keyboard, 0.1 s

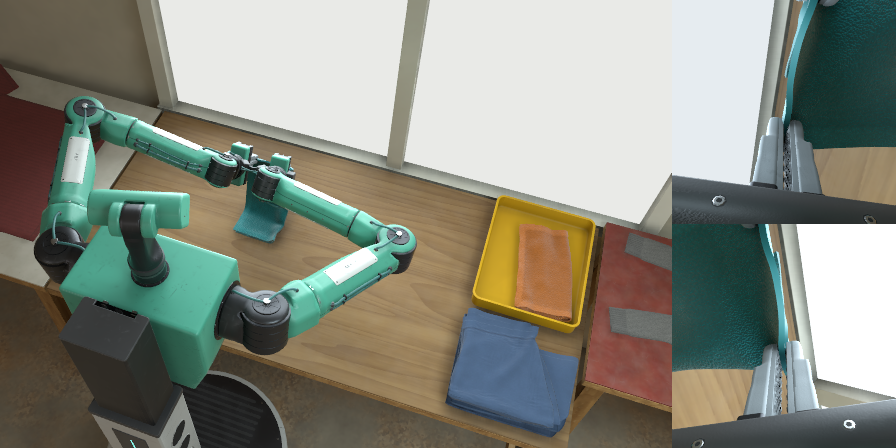R -94 1598 1361, 18 61 77, 19 -79 58, 5. L -190 1596 1394, 32 60 73, -20 80 -57, 3. Base. Camera 1780, 3 81 59, 100 -3 0

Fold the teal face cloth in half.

R> f2 w1 z2 L> a1 f2 x3
